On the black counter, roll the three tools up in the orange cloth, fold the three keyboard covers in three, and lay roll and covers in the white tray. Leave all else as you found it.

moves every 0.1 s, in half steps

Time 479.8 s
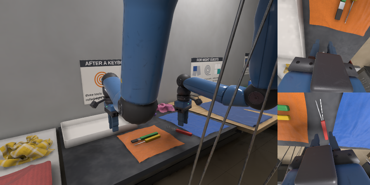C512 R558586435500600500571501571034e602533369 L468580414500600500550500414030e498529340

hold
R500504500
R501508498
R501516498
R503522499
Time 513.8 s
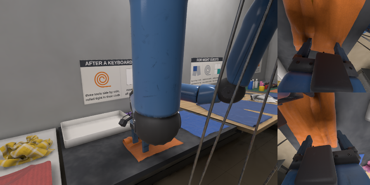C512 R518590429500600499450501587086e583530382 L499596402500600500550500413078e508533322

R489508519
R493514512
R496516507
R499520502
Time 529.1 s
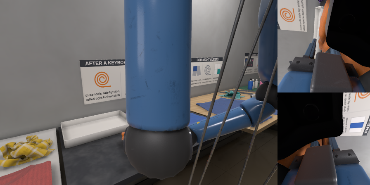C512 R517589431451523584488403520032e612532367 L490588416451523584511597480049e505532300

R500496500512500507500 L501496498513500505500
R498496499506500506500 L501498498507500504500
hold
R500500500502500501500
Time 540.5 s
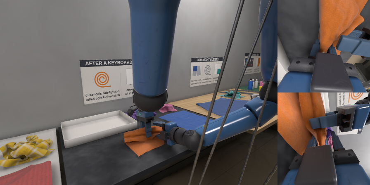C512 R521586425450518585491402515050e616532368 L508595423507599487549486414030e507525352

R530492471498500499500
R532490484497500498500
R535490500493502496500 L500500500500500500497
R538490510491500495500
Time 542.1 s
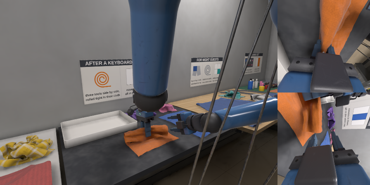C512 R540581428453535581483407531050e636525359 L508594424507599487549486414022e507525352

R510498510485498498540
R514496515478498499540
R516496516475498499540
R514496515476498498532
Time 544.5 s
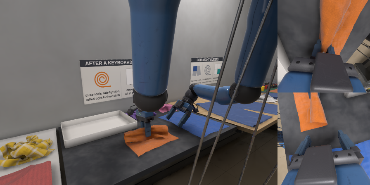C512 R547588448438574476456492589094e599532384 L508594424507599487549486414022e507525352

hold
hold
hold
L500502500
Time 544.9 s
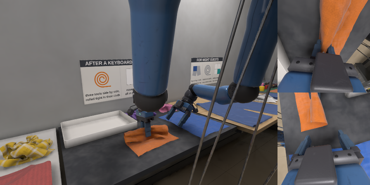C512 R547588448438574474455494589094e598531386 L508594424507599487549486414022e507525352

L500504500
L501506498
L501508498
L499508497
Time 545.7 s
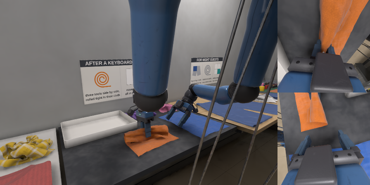C512 R547588448438574474455493589094e598531385 L508595424507599488549486414023e507525352

hold
hold
hold
hold
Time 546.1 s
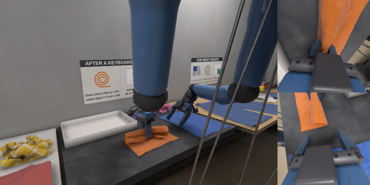C512 R547588448438574474455493589094e598531385 L508596423507599487549486414031e507525352

hold
hold
hold
hold
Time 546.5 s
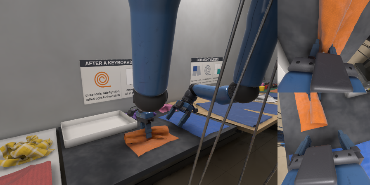C512 R547588448438574474455493589094e598531385 L508596423507599488549486414031e507525352

hold
hold
hold
hold
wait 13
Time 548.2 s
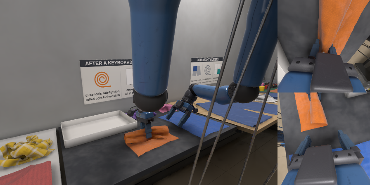C512 R547588448438574474455493589094e598531385 L508596423507599488549486414031e507525352

hold
hold
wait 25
L500502500
L501504498
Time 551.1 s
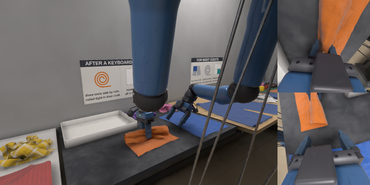C512 R547588448438574474455493589094e598531385 L508596423507599488549486414031e507525352

L501504498
L501506498
L501506498
L500504500
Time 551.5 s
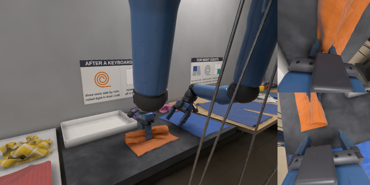C512 R547588448438574474455493589094e598531385 L508597423507599487549486414031e507525352

hold
L500500500
hold
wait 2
R497498498501502498497
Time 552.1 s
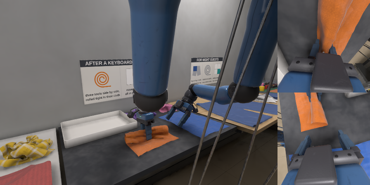C512 R547588448438574474455493589094e598531385 L508598423507599488549486414031e507525352

R493494496503504495500
R489490491504508489500
R485488486507510483500
R482484483509512480500
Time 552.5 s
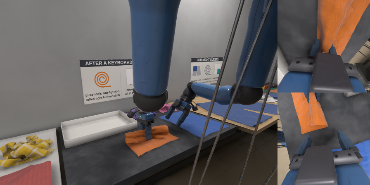C512 R545586446443580480459494591091e599532381 L508598423507599487549486414031e507525352

R479482481510514476497
R476482481510516476500
R474486480511516477497
R473492479513516478500
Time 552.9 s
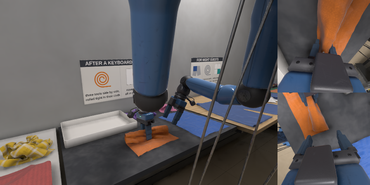C512 R540583442458590493469493595085e599533374 L508598423507599487549486414031e507525352

R471496478513516478500
R471500478512516479500
R473506479509514480500
R477512484508510486500
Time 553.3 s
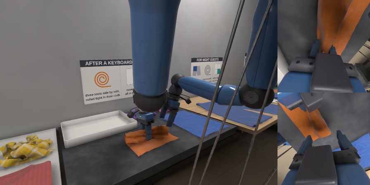C512 R533583437474596506479488597085e599533372 L508598423507599488549486414031e507525352

R484516488506508490500
R492522493
R498526496
R498526499500500500500
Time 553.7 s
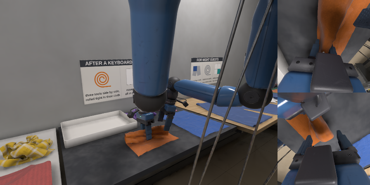C512 R531588436478597510482486597085e599533372 L508598423507599488549486414031e507525352

R498526499
R498522499
R499520497
R500514500
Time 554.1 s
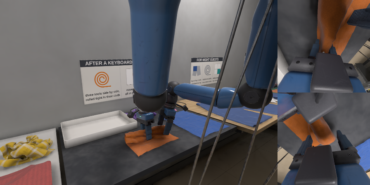C512 R530593435479597510482486597085e599533372 L508598423507599488549486414031e507525352

R500508500
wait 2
R500500500
hold
R500500500500500500497
hold
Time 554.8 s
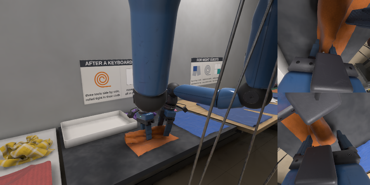C512 R530594435479597510482486597085e599533373 L508598423507599488549486414031e507525352

hold
hold
R500500500500500500497
hold
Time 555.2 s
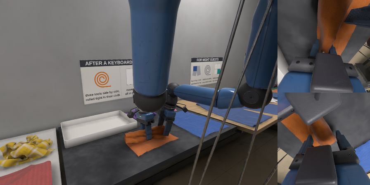C512 R530594435479597510482486597079e599533373 L508598423507599488549486414031e507525352

R500498500500500500497
hold
hold
R500500500500500500497
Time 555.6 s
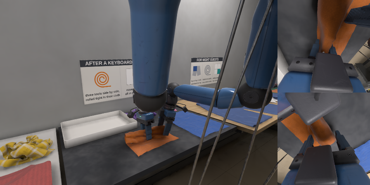C512 R530594435479597510482487597076e599533373 L508598423507599488549486414031e507525352

hold
R500500500500500500497
hold
R500500500500500500497
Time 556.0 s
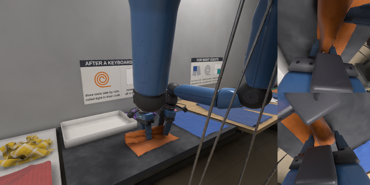C512 R530594436479597510482487597070e598533373 L508598423507599488549486414031e507525352

hold
R500498500500500500497
hold
R500500500500500500497
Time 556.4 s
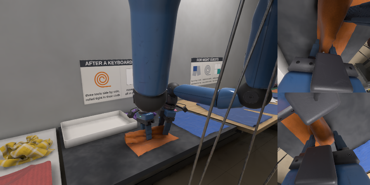C512 R530594436479597509482487597064e598533373 L508598423507599488549486414031e507525352

hold
R500500500500500500497
hold
R500498500500500500497
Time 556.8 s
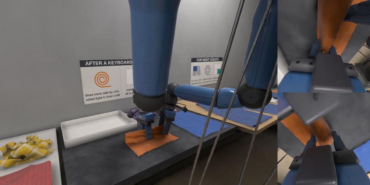C512 R530594436479597509482487597058e598533373 L508598423507599488549486414031e507525352

hold
R500500500500500500497
hold
hold
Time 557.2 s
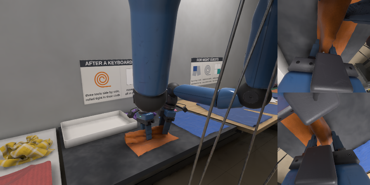C512 R530594436479597509482487597052e598533373 L508598423507599488549486414031e507525352

R500498500500500500497
R500498500498498499500
R500500500497494498497
R500500500495490497500
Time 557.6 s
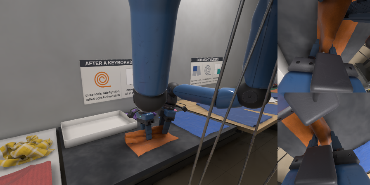C512 R530594436479597508480488597046e598533373 L508598423507599488549486414031e507525352

R500500500491488495497
R499500502490486494500
R499498502491486495497
R500498500491488495500
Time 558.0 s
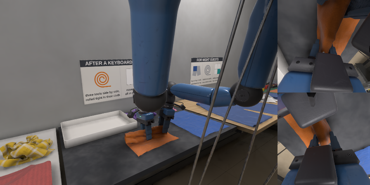C512 R530594436482598499470495595040e594532377 L508598423507599488549486414031e507525352

R500500500492488493497
R500500500492486493500
R500498500491486495497
R500498500491488495500
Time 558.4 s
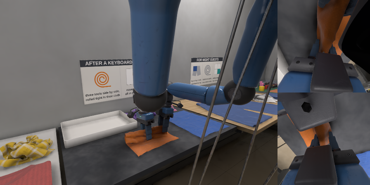C512 R530594436487599491460503592034e591531381 L508598423507599488549486414031e507525352

R499498502490488494497
R499498502490486494500
R502498501491486495497
R502500501493490496500
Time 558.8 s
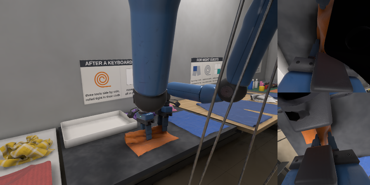C512 R530594436493598483451511587028e587530386 L508598423507599488549486414031e507525352

R500500500495494497497
hold
R500498500500498500497
hold
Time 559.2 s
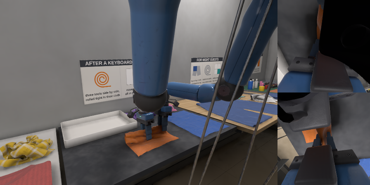C512 R530594436495598481449514585022e586530388 L508598423507599488549486414031e507525352

R500500500500500500497
L500500500500500500497
R500500500500500500497
hold
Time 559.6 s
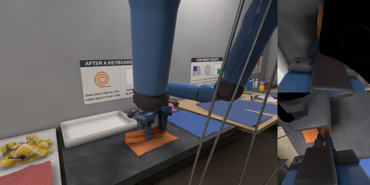C512 R530594436495598481449514585016e586530388 L508598423507599487549486414031e507525352

R500498500501500498497
hold
R500500500500500500497 L500500500500500500497
hold
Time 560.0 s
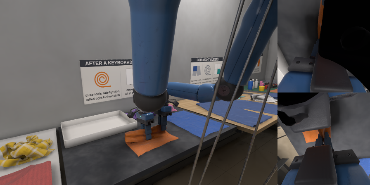C512 R530594436495598481449514585010e585530388 L508598423507599488549486414025e507525352

R500500500500500500497 L501500498500500500497
hold
hold
L498502499500500500497
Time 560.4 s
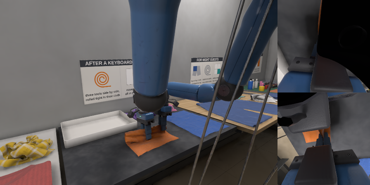C512 R530594436495598481449514585006e585530388 L508597423507599488549486414023e507525352

hold
L500502500
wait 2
R500496500 L500500500
R500494500 L500496500
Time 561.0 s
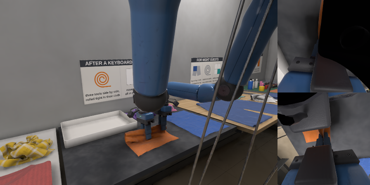C512 R530593436495598481449514585006e585530388 L508597423507599488549486414023e507525352

R500490500 L500490500
R500484500 L500484500
R501480498 L501480498
R501478498 L501478498
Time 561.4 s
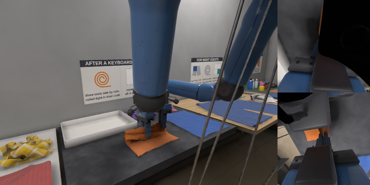C512 R530590436495598481449514585006e586530387 L508594423507599488549486414023e507525351

R500480500 L500480500
R500484500 L500482500
R500488500 L500488500
R500492500 L500492500
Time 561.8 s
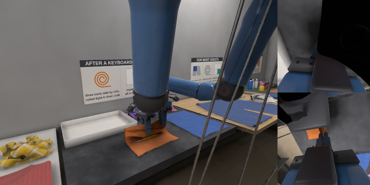C512 R530587436495598481449514585006e586530387 L508591423507599488549486414023e507526351

hold
hold
hold
hold
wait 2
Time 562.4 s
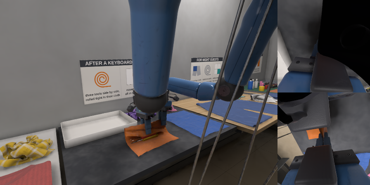C512 R530586436495598481449514585006e586530387 L508590423507599488549486414023e507526351

hold
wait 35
R500498500503500502500 L500498500503500502500
R500500500507500504500 L499498502507500504500
R498500499512500507500 L499500502510500506500
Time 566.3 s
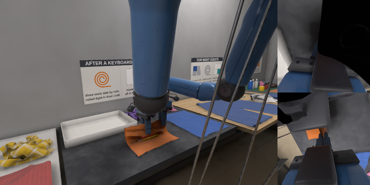C512 R530586437494598484449511585006e587530386 L508590423505599490550489414023e507526349

R498500499516500509500 L499502502516500509500
R500500500521500512500 L499502502521500512500
R499502502524500514500 L496500502524500514500
R499502502524500514500 L498500503524500514500
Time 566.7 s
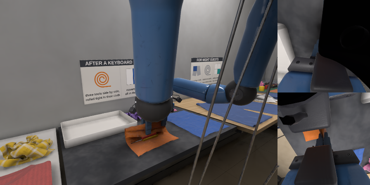C512 R530587437485599498448494585006e593532379 L507590424497600505550506413023e509529341

R499500502524500514500 L497502505524500514500
R499502502524500514500 L497502505526500515500
R499502502523500516500 L497504505526500515500
R498500503526500515500 L497504505524500514500
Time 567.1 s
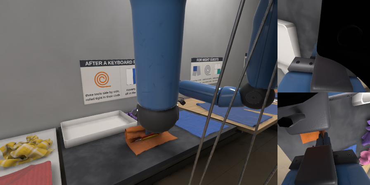C512 R530587437474595516450473582006e601533370 L507590425486596524548528417023e510531332

R498500503526500515500 L495506504524500514500
R499502502524500514500 L495504504526500515500
R499500502524500514500 L497498505526500515500
R499500502524500514500 L498498503524500514500
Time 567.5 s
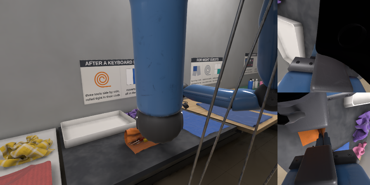C512 R529587438465587534454452575006e609532363 L506591426476588541544548424023e509533323

R500500500524500514500 L498498503524500514500
R502500501526500515500 L498498503526500515500
R501500503526500515500 L498498503526500515500
R499500502524500514500 L498498503524500514500
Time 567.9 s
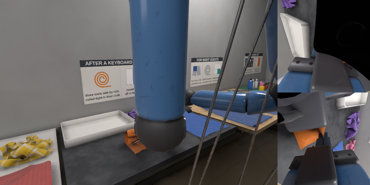C512 R530587438457576548460436565006e616531357 L506590427468577555538564433023e509533316

R499500502524500514500 L498498503524500514500
R499500502524500514500 L496498502524500514500
R499500502524500514500 L498496503524500514500
R500500500526500515500 L499498502524500514500
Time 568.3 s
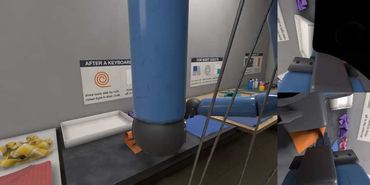C512 R529587438448559562468419550006e620530355 L505590428459559570529581449023e508533313

R499498502524502514500 L499498502524500514500
R499498502521500512500 L499496502521500512500
R501500503517500510500 L499496502517500510500
R502500501516500509500 L499496502516500509500
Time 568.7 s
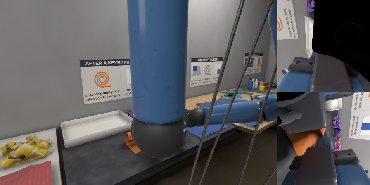C512 R529587439444545570476411538006e622529355 L505589428455545577522589461023e508533313

R500498500516500509500 L499496502516500509500
R500500500516500509500 L499498502516500509500
R499498502516500509500 L499498502516500509500
R499496502517500510500 L499498502516500509500
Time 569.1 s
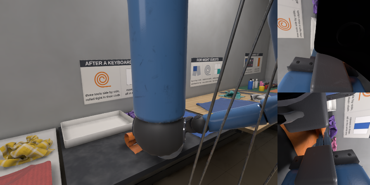C512 R529588439441531575482405525006e621530356 L505589429452530582515595474023e508533314

R499496502517500510500 L497496501517500510500
R497498501515500511500 L500496500514500508500
R498498499509500508500 L500498500510500506500
R499498497505500503500 L500498500
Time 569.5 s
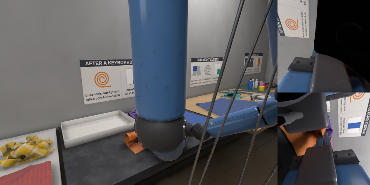C512 R529587439439519577489402515006e620530358 L505588429451518585509598484023e509533317

R500498500
hold
hold
L500500500
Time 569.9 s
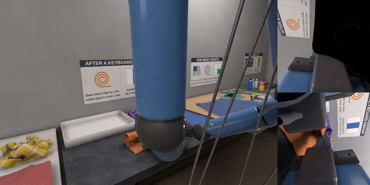C512 R529587439439518578489402514006e619530358 L505588429451518585509598484023e509533317

hold
hold
R499498502498500499500 L499500502498500499500
R497498505493500496500 L497500505493500496500
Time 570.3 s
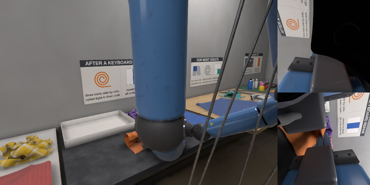C512 R529587439440518577489402515006e619530358 L505588429451518585509598484023e509533317

R497498510486500492500 L493498508486500492500
R496498511483500490500 L492500509483500490500
R495498509484500491500 L495500509484500491500
R494498506486500492500 L496500507486500492500
